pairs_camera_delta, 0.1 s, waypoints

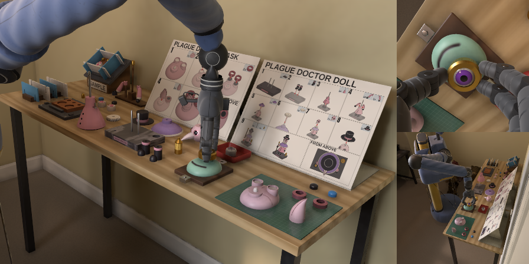R 26 50 1238, -5 93 36, 9 -35 93, 41, tips 0 -32 176, 15 31 178, -15 31 178. Base. Camera 559, 5 -93 -36

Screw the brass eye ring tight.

position x=-1 y=+0 z=+1 rotation rx=-2.0 ry=+37.0 rz=+14.1 grip=-14 thumb thumb_x=+0 thumb_y=+14 thumb_z=-4 index index_x=+0 index_y=-10 index_z=-3 middle middle_x=+0 middle_y=-11 middle_z=-3 | base forward=+0 left=+0 turn_left=+0.0
